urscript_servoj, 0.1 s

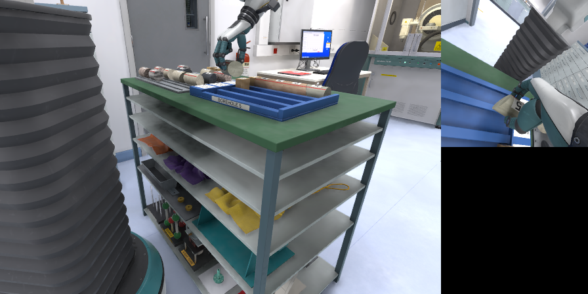R joints -10 78 88 109 -101 -124, 247 -521 986, 0 1 -100, -54 84 1, 42, tips 15 19 124, 24 76 125, 6 76 125, -10 43 55, -22 42 51. Torso joints 453. Base. Camera -566 -569 1060, 91 9 -41, 10 -99 1
servoj([-0.1775, 1.3699, 1.5405, 1.9086, -1.7615, -2.1674])
rq_move(143)
set_thumb([0.015, 0.019, 0.124])
set_index([0.024, 0.076, 0.125])
set_middle([0.006, 0.076, 0.125])
set_ring([-0.010, 0.043, 0.055])
set_little([-0.022, 0.042, 0.051])
set_torso([0.453])
set_base([0.000, 0.000, 0.0000])

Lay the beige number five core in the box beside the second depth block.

servoj([-0.1795, 1.3741, 1.5433, 1.9128, -1.7589, -2.1660])
rq_move(182)
set_thumb([0.019, 0.054, 0.113])
set_index([0.022, 0.057, 0.121])
set_middle([0.006, 0.059, 0.120])
set_ring([-0.010, 0.043, 0.056])
set_base([-0.016, -0.032, 0.0503])
